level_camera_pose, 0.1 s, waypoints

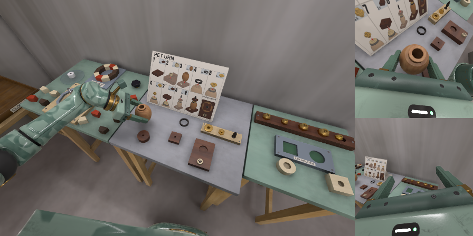R 483 223 22, 1 7 100, 97 -23 1, 110. L -137 495 406, 75 64 14, 18 1 -98, 67. Base. Head 8 52. Camera 571, 0 79 61, 100 0 0
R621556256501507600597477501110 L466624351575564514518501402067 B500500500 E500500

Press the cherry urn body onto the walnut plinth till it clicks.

L490622332576564514517500402056 E498500
